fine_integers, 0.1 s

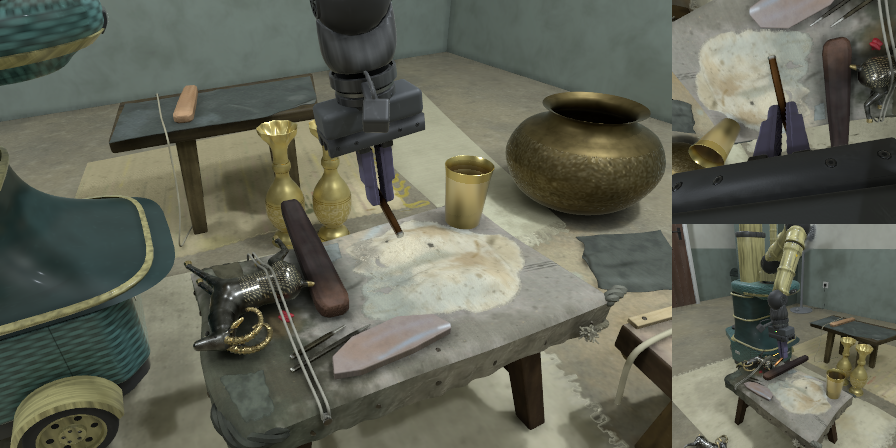R 450 -341 144, 15 -2 -99, -98 13 -15, 7. Camera 198 -774 419, 34 77 -54, 90 -43 -3
45035,-34093,14368,-19975,22865,-1677,726

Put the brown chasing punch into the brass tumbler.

48623,-32617,15523,-18364,23108,-529,0
